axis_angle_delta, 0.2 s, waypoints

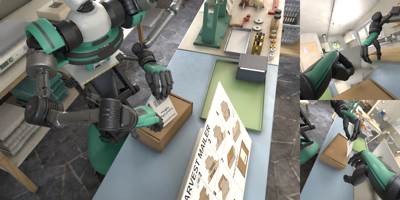R 562 -170 169, -1 0 -100, -9 100 0, 39, tips 15 20 125, 21 74 126, 4 74 125, -12 75 121, -27 77 109. L 499 -42 185, 63 -45 -63, -71 -1 -70, 0, tips 16 -40 123, 20 -51 125, 4 -52 125, -12 -56 121, -28 -53 109. Base. Camera 938 -422 784, -54 42 -73, 68 72 -9

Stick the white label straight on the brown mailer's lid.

right position: 0.0 0.0 0.0; gripper: 4.0; thumb: 0.0 0.0 0.0; index: 0.0 -0.1 0.0; middle: 0.0 0.0 0.0; ring: 0.0 0.0 0.0; little: 0.0 0.0 0.0
left position: -0.1 0.0 -1.6; rotation: -0.39 -0.02 0.92 11.7; thumb: 0.2 -0.9 -0.3; index: 0.0 0.8 -0.3; middle: 0.0 0.3 -0.1; ring: 0.0 0.0 0.0; little: 0.0 0.0 0.0
base: 0.0 0.0 -0.1
